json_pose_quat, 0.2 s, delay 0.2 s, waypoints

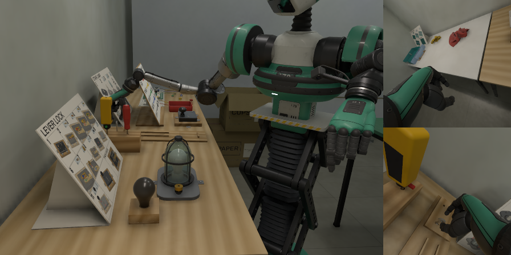R 271 -708 103, -1 1 -100, 69 -72 -1, 11, tips 15 28 125, 15 65 126, 6 44 74, -10 41 66, -21 39 60. L 459 258 240, 0 0 -100, -100 0 0, 15, tips 15 -26 125, 15 -68 126, 6 -43 74, -10 -40 66, -21 -39 59. Base. Camera 1096 363 488, -76 -58 -31, -62 79 4
{"right": {"position": [0.271, -0.708, 0.103], "rotation": [0.006, -0.928, -0.374, 0.002], "gripper": 0.011, "thumb": [0.015, 0.028, 0.125], "index": [0.015, 0.065, 0.126], "middle": [0.006, 0.044, 0.074], "ring": [-0.010, 0.041, 0.066], "little": [-0.021, 0.039, 0.060]}, "left": {"position": [0.459, 0.258, 0.240], "rotation": [0.000, -0.706, 0.708, 0.003], "gripper": 0.015, "thumb": [0.015, -0.026, 0.125], "index": [0.015, -0.068, 0.126], "middle": [0.006, -0.043, 0.074], "ring": [-0.010, -0.040, 0.066], "little": [-0.021, -0.039, 0.059]}, "base": [0.000, 0.000, 0.000]}

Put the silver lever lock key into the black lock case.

{"right": {"position": [0.269, -0.709, 0.091], "rotation": [0.004, -0.927, -0.374, 0.002], "gripper": 0.012, "thumb": [0.014, 0.028, 0.124], "ring": [-0.010, 0.041, 0.067], "little": [-0.021, 0.039, 0.059]}, "left": {"position": [0.459, 0.257, 0.240], "thumb": [0.016, -0.025, 0.125], "index": [0.015, -0.069, 0.126], "middle": [0.006, -0.044, 0.074], "ring": [-0.010, -0.041, 0.066], "little": [-0.021, -0.040, 0.059]}}
